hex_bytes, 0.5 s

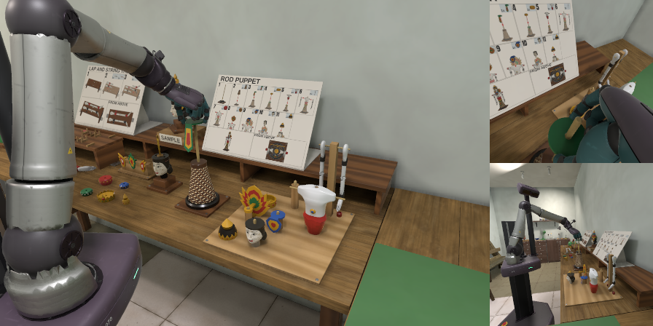R -164 304 990, 0 93 36, 100 0 -1, 32, tips 14 14 124, 15 77 125, 6 45 63, -10 43 56, -22 42 51. Base. Camera 592, -2 42 91, 100 4 0

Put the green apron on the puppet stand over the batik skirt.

645802C68800800800D20800800800800800800800800800800800800800800800800800800
